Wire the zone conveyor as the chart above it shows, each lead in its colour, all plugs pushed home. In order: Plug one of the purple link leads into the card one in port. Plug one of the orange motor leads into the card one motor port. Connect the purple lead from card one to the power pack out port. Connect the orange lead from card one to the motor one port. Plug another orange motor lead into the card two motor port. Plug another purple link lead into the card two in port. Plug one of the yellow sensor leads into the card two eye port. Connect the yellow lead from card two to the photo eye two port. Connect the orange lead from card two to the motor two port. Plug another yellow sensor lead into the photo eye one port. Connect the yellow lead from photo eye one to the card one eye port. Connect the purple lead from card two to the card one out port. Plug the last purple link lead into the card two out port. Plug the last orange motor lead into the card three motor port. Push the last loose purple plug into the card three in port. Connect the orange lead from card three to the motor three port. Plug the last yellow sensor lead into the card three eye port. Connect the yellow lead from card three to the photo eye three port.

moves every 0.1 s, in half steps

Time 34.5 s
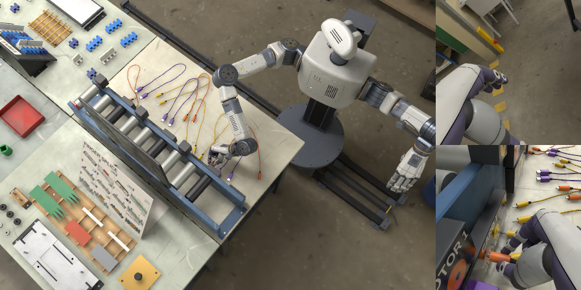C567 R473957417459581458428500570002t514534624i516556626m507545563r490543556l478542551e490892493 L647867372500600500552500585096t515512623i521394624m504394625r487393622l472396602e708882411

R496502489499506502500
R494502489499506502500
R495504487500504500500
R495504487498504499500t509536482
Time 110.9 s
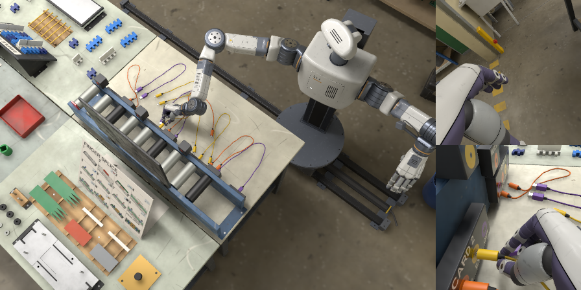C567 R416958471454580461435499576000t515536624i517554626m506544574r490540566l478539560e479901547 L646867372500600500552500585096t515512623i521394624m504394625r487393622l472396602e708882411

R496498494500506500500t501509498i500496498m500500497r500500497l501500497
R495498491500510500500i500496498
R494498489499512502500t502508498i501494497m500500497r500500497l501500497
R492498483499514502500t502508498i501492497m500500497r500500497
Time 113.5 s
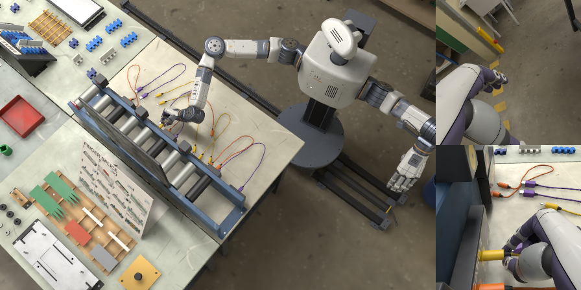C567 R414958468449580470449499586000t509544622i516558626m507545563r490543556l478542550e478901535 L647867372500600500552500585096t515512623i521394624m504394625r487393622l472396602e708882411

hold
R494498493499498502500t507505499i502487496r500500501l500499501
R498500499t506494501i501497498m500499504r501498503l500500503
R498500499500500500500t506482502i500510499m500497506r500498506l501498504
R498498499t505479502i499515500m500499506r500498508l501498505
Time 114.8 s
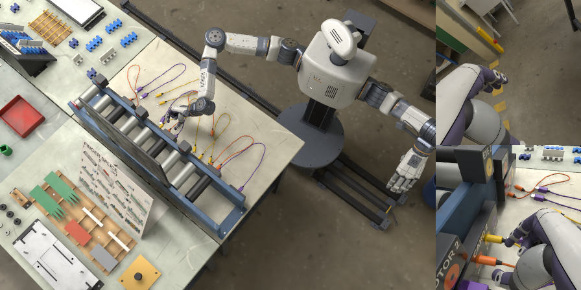C567 R428948463458580457428499569022t515521625i515572626m507543574r490540566l478540559e479898546 L646867372500600500552500585096t515512623i521394624m504394625r487393622l472396602e708882411

R556502460500462500500
R555500462498462499500
R554500461498462499500
R554502461500460500500
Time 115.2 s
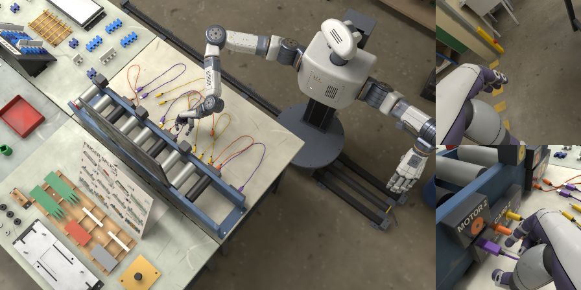C567 R440948454471580447411499546022t515521625i515572626m507543574r490540566l478540559e480898549 L646867372500600500552500585096t515512623i521394624m504394625r487393622l472396602e708882411

R551510462500460500500
R547520465498462499500
R537544469498466499500
R523564475500472500500
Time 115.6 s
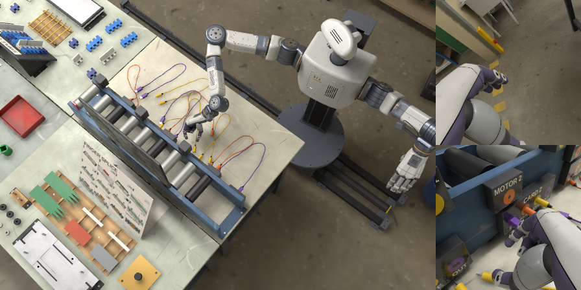C567 R451953446487580441402499520022t515521625i515572626m507543574r490540566l478540559e480900550 L646867372500600500552500585096t515512623i521394624m504394625r487393622l472396602e708882411

R509560485500484500500
R502540492
R499518497498498499500
hold
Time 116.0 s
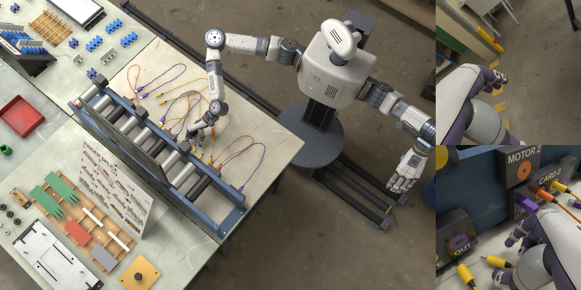C567 R452963443492580440401499513022t515521625i515572626m507543574r490540566l478540559e479903549 L646867372500600500552500585096t515512623i521394624m504394625r487393622l472396602e708882411

hold
hold
R500512491501502498500t500506500i500495500e498494481
R499524484
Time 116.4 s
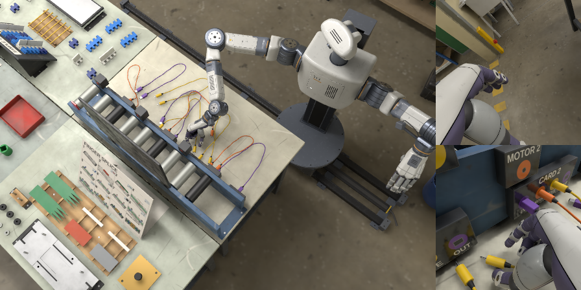C567 R452963443492580440401500513020t515522625i515571626m507543574r490540566l478540559e479902548 L646867372500600500552500585096t515512623i521394624m504394625r487393622l472396602e708882411

R500526487t500505500i500494500
R500522496t500505500i500494500
R500512500t500505500i500494500
R499506502t499505500i500494500
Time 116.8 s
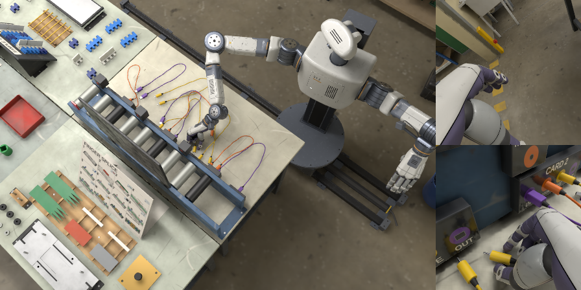C567 R452967441492580440401500513011t516528625i515564626m507543574r490540566l478540559e479903545 L646867372500600500552500585096t515512623i521394624m504394625r487393622l472396602e708882411

Rt499505500i501494500
R500506500t499505500i501494500
Rt499506500i501494500
Rt499505498i500494498
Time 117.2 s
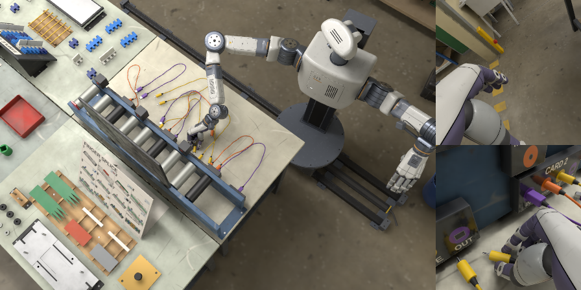C567 R452967441492580440401500513004t516532625i516559626m507543575r490540566l478540559e479903545 L647867372500600500552500585096t515512623i521394624m504394625r487393622l472396602e708882411

Rt500513495i502486494m500500497r500500498l501500499
Rt501521492i504479491r500500497l501500497
R500502500t501522492i504479491m500500497r500500497
R500496500t501522492m500500497r500500497l501500498
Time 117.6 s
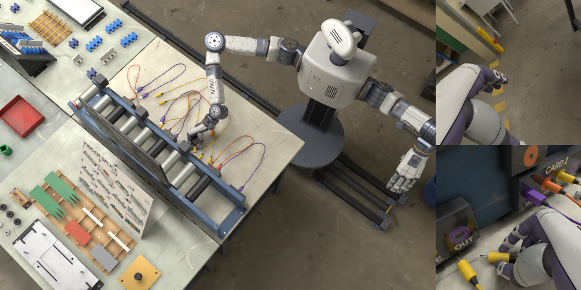C567 R452968441492580440401500513001t517534624i521557626m507543572r490540563l479540557e479903545 L646867372500600500552500585096t515512623i521394624m504394625r487393622l472396602e708882411

R499486502i498479491m500500497r500500497l501501498
R496476503500502500500t504515495i497485494m500500497l500501498
R484458515500506500500t506509497i498491496m500500497r500500497l500500498
R471446528500512500500t506510497i502491497m500500497l500500498
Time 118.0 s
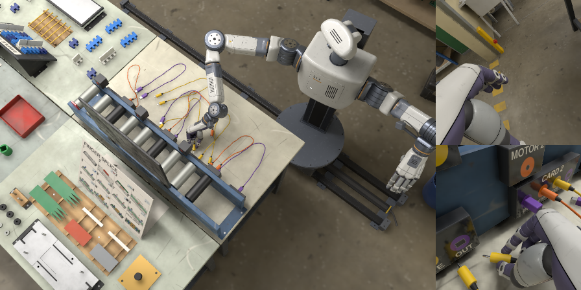C567 R450962442491580440401500516002t515533624i516557626m507544568r490540560l479540554e479902547 L646867372500600500552500585096t515512623i521394624m504394625r487393622l472396602e708882411

R456444546500518500500t503511497m500500497r500501497l500501498
R444446558500524500500t501511497m500500497l500501498
R439450564502526501500
R437452563503526499500t500510497m500501498r500501499l500501499
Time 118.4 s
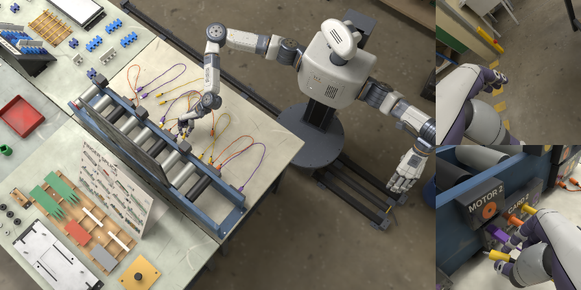C567 R441952452483580442404500529002t518534624i516558626m507544564r490541557l478541552e481901556 L646867372500600500552500585096t515512623i521394624m504394625r487393622l472396602e708882411

R437450563501526498500
R437450563500526500500e509492524
R437450563502526501500i501489496r499501499
R437450563502528501500
